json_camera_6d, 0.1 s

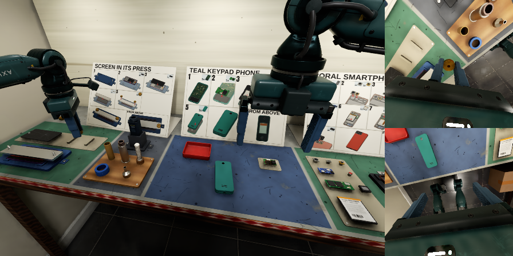R 154 25 327, 0 86 52, 98 9 -15, 110. L -366 9 542, 1 85 53, 36 49 -79, 25. Base. Camera 418, 0 -86 -52
{"right": {"position": [0.154, 0.025, 0.327], "rotation": [0.177, -0.510, 0.842, 0.984, 0.093, -0.151], "gripper": 0.110}, "left": {"position": [-0.366, 0.009, 0.542], "rotation": [0.931, -0.201, 0.305, 0.365, 0.485, -0.795], "gripper": 0.025}, "base": [0.000, 0.000, 0.000]}

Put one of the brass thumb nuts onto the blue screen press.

{"right": {"position": [0.154, 0.025, 0.327], "rotation": [0.177, -0.510, 0.842, 0.984, 0.092, -0.151], "gripper": 0.110}, "left": {"position": [-0.422, 0.024, 0.560], "rotation": [0.750, -0.355, 0.558, 0.661, 0.392, -0.640], "gripper": 0.016}, "base": [0.000, 0.000, 0.000]}
